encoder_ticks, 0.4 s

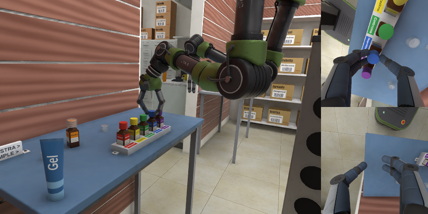R joints -13 3 113 -37 -104 -115, 477 -182 945, -3 6 -100, -42 90 7, 34, tips 0 -26 145, 12 25 147, -12 25 147. L joints -14 -10 117 -24 -80 -138, 432 171 887, -6 -3 -100, 87 48 -7, 20, tips 0 18 145, 12 -19 146, -12 -19 147. Torso joints 686. Base. Camera -155 765 1091, 66 -72 -22, -74 -68 4
1896,2084,3335,1632,861,743,34,0,-26,145,12,25,147,-12,25,147,1884,1937,3375,1770,1139,476,20,0,18,145,12,-19,146,-12,-19,147,686,0,0,2048

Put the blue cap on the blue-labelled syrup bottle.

1896,2084,3334,1632,861,743,34,0,-26,145,12,26,146,-12,25,147,1913,1916,3391,1883,1224,267,5,0,15,144,12,-17,145,-12,-17,147,686,0,0,2048
